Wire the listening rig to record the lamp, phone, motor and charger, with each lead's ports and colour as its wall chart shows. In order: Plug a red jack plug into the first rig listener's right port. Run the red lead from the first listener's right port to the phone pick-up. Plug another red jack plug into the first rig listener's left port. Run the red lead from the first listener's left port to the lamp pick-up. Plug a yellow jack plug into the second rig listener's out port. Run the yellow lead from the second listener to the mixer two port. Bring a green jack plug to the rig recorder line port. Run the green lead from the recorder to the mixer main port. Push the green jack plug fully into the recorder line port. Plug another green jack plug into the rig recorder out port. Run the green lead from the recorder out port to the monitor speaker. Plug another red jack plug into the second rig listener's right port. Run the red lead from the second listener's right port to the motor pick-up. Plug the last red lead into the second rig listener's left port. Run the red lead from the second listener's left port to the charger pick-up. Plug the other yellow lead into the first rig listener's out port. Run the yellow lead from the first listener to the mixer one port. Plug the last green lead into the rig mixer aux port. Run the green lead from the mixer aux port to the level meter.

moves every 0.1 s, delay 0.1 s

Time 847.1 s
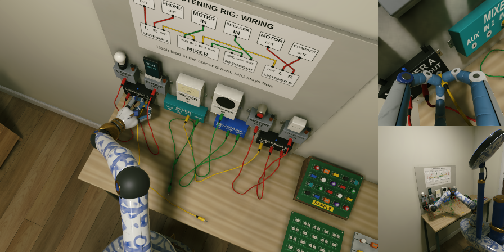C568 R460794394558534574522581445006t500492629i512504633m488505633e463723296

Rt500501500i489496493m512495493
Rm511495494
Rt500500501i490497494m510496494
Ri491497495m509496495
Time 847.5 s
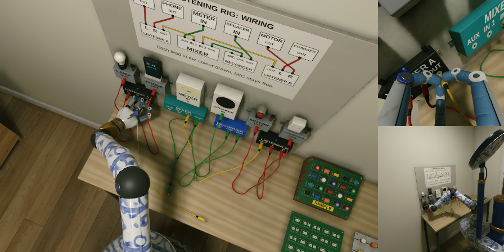C568 R460794394558534574522581445006t500492629i512504633m488505633e463723296

Rt500499501i492498495m509497495
Rt500499501i493498496m508497496
Rt500496501i496501497m504500497
Rt500493502i501503499m499502499
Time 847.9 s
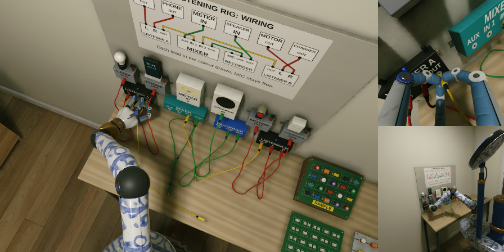C568 R460794394558534574522581445006t500491630i512504633m488505633e463723296

Rt500493502i502504499m498503499
Ri502504500m498502500
Rm498502500
R500500500502498499500t500498500i502502500m497502500e504501501
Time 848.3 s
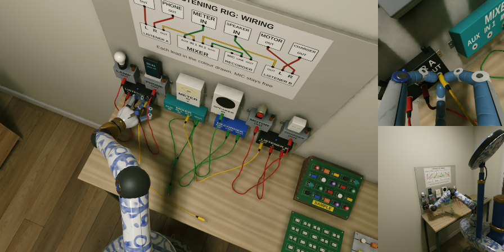C568 R461794394558534574522581446016t500484632i514508632m486508633e463723296

R500500499505494498500
R500501498509493500500i501500500
R500500498513494504500
R500500499515495509500m500499500
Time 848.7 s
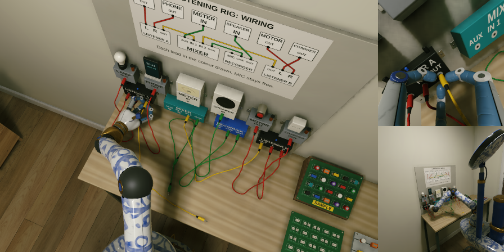C568 R460794394552526581526586456020t500482632i515509632m484509633e465722296

R501500499517495513500m501499500
R501501498518495515500
R501502499517496516500
R501503499514496514500
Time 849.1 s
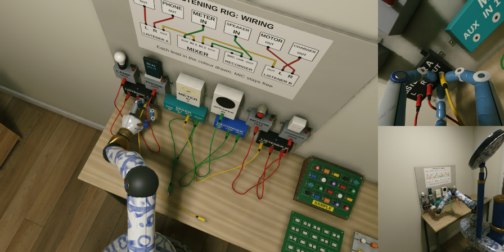C568 R460794393542513590509598481019t500482632i515509633m485509633e469724297

R501503499510497509500
R500501500506498505500
hold
Rm500499500
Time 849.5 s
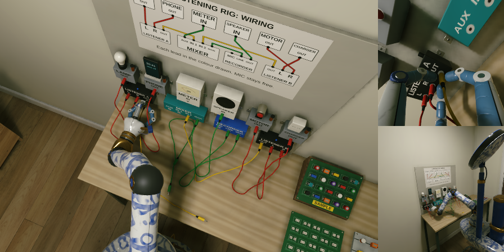C568 R460795393537506593498600494019t500482632i515509633m485509633e472727299

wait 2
R501500500
R501501501t500502500i498499500m502498500
Rt500505500i496498500m504497500
Ri496498500m504497500
Rt500504500i496497500m504497500
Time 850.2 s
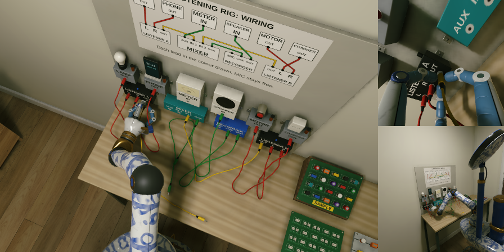C568 R461795394537506593498600494015t500484632i514508633m487508633e472727299

Ri498499500m501499500
Rt500504497i493496495m507496495
Rt500511492i484491487m516491487
Rt500517487i478487478m523487478
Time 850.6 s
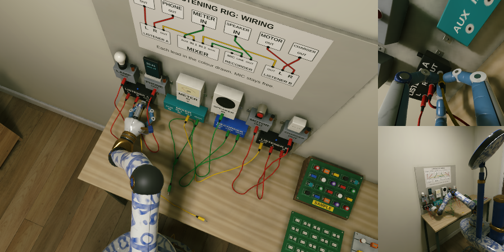C568 R461795394537506593498600494009t500488632i511506633m489506633e472727299

R500500500
R502500504t500516488i479488480m521488480
R503500507t500515489i480488481m521488481
R505500510i480488482
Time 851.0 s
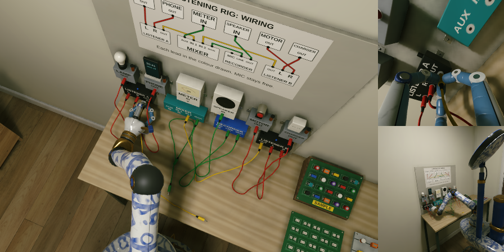C568 R461795394537506593498600494006t500489631i510506632m490506632e472728299

R505500512m520488482
R505500511t500514490i481488483
R503500507m520489483
R502500503t500515489i480488482m520488482
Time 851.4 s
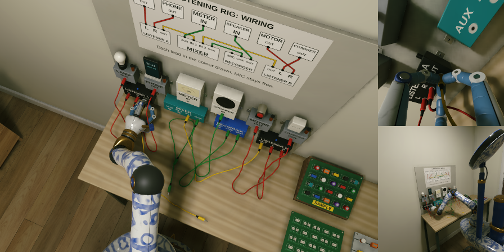C568 R461795396537506593498600494007t500489631i510506631m490506631e473728300

R500500499
R500500499
hold
Rt500514490i481489483m519489483
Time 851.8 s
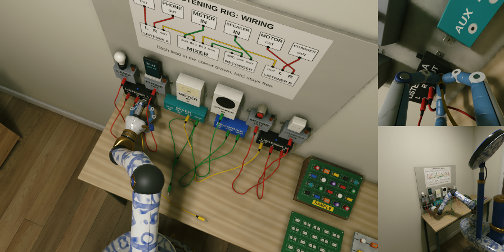C568 R461795396537506593498600494006t500489631i510506632m490506632e473728300

Ri482489484m519489484
Rt500512492i484490487m517490487
Rt500508495i489493491m512493491
Rt500499498i498499497m502499497
Rt500494500i505503500m494503500
Rt500493501i507504501m493504501
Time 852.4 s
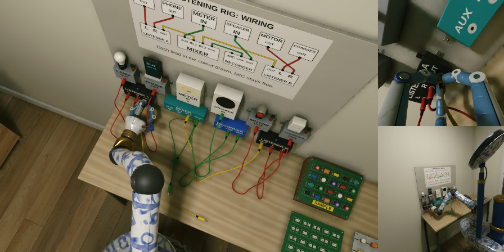C568 R461795395537506593498600494008t500488631i510506631m490505632e473728300

Rt500493501i507504501m493505501
Rt500497501i504502501m495504501
Ri501500500
Rt500501500
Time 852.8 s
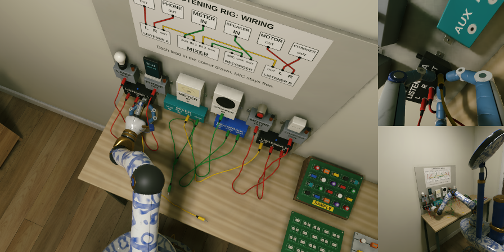C568 R461795395537506593498600494023t500481633i517510632m483510633e473728299

Rt500501500
hold
Rm499500500
Rm500499500
R500500499
R498500494
R495499489m501500501
R492497485
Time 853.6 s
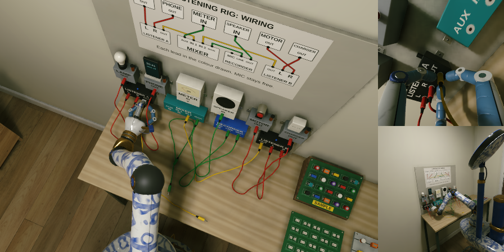C568 R461795394537506593498600494022t500481633i517509632m483510632e473727299

R490495481
R487493476m500499500
R484490472499501500500t500498500i502501500m498500499
R481487466495501502500
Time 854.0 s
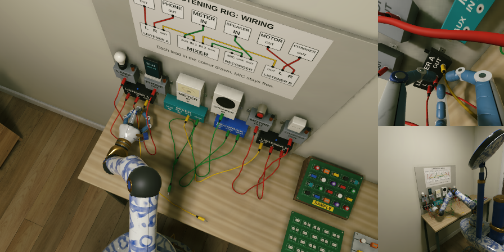C568 R456793384537507593498600494022t500481633i517509632m483510633e471724297

R480485462491500504500t500498500
R481484457488500505500
R484485455486501505500
R490488454485501505500
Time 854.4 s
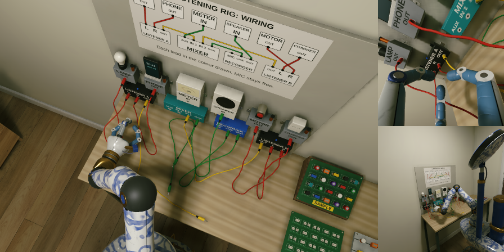C568 R447787367536522591492598480026t500479633i518510632m482510632e469711287

R496493459486500506500
R500497475491500504500
hold
R500500500498501500500
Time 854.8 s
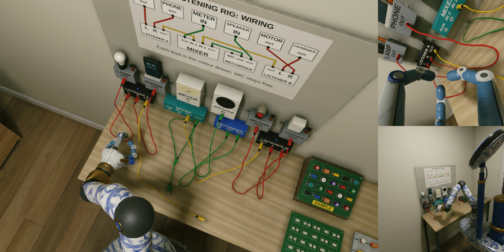C568 R445784352534537586486593465026t500479633i518510632m482510632e469699272

hold
hold
R510503491499504502500
R521507480499508503500
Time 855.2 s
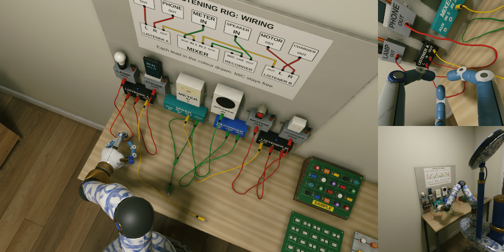C568 R447785351537539584484592464026t500479633i518510632m482510632e469698270

R529509471498513505500
R533511468497518507500
R536511466496523509500
R536511466495525509500
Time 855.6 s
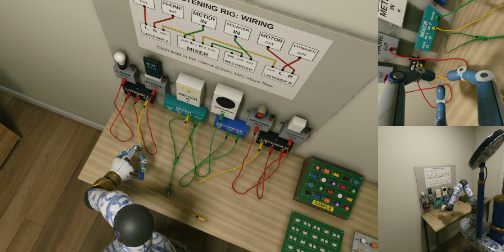C568 R459789339549545574469589467026t500479633i518510632m482510632e470696266

R536510466495527510500
R535510468495528510500
R534510469495529510500
R533510470495529511500
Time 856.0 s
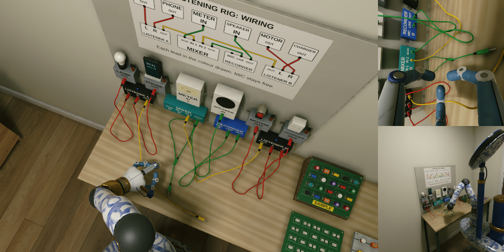C568 R475794323566558548445581479026t500479633i518510632m482510632e471693261

R533510470495528511500e511497491
R534509469495528510500
R536510469495528511500
R537510468495528511500
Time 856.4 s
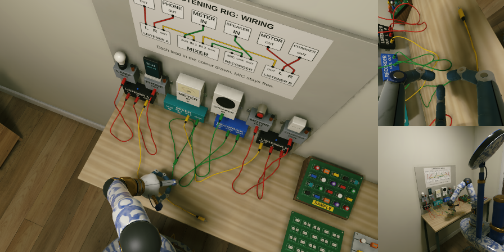C568 R490799309569571515428570501026t500479633i518510632m482510632e474692256

R538511467495526510500
R538513466496524509500
R534514470497520507500
R528514475497515505500
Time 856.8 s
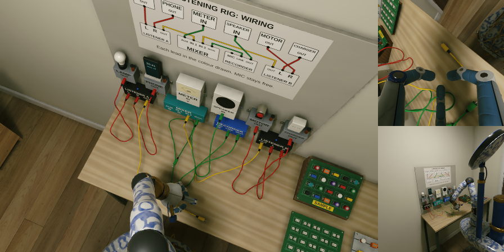C568 R506804293558581486424559526026t500479633i518510632m482510632e479691251

R519517482498511504500
R511518489499507503500e520508510
R505511496499503501500e514506507
hold
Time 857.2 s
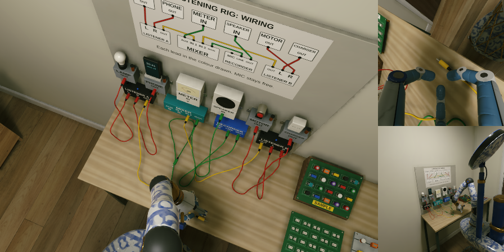C568 R513812286550583476425556535026t500479633i518510632m482510632e487693253

hold
hold
R506502492
R511505485500499500500
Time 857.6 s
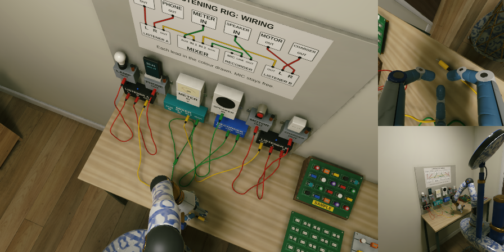C568 R513812286550583476425556535026t500479633i518510632m482510632e488694254

R510509487500498500500
R506512492
R503512496
R501510498
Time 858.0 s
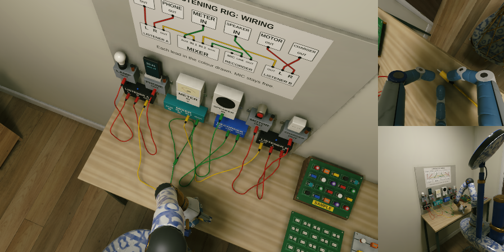C568 R517816281551583476424556534026t500479633i518510632m482510632e489694253

R500506500
R500502500501499500500
hold
hold
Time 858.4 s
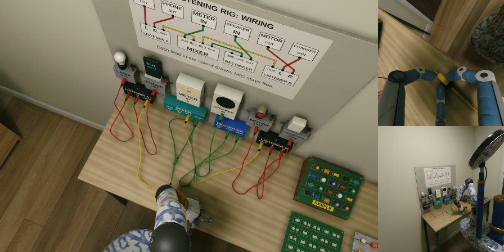C568 R517819280551583477424556534026t500479633i518510632m482510632e491695255

R501503501t500503500i498499500m502499500
R501506500t500506500i493496500m507496500
Ri491496500m506497500
Rt500504500i496499501
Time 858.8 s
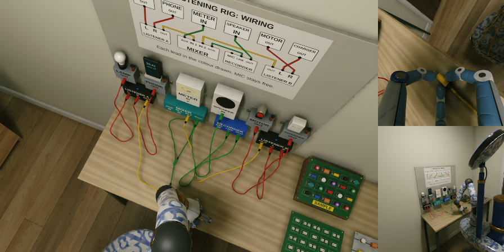C568 R517820281551583477424556534018t500483633i515507632m485508633e492696256

Rt500504500i496499500m504498500
R501501500t500504500i499501500
Rt500502498i494498497m505498497
hold
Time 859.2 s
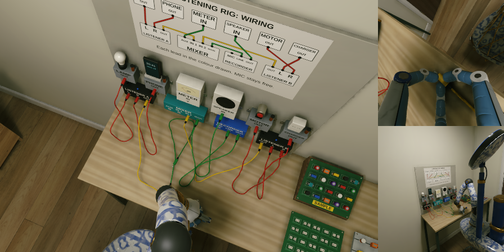C568 R517820281551583478424556534011t500486633i512506633m488506633e492696256

R500501500
R498494502i494498496
R495486504500499499500t500501499i493498495m505499496
R492481505500498499500i492498495m506499496
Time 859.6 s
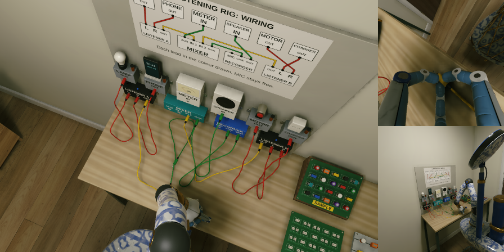C568 R517818281551583478424556534010t500487631i512505632m488505632e491696256

R491478507500497500500t500502499m507498495
R489472509500495499500i491497494m508498495
R486464511500493499500i490497493m509498494
R481455514500490499500t500502500m510497494
